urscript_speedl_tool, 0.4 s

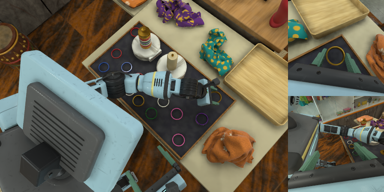R -53 648 -10, -57 40 72, 79 3 61, 110. L 250 951 279, 68 74 2, 2 1 -100, 59. Base. Camera 1004, -8 95 29, 100 9 0

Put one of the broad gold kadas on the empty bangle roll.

speedl(in_tool([0.000, 0.000, 0.000, 0.00, 0.00, 0.00]), a=5) # right
rq_move(0) # right
speedl(in_tool([0.015, -0.107, -0.183, 0.15, -0.01, -0.16]), a=5) # left
rq_move(139) # left
set_base([0.000, 0.000, 0.000])
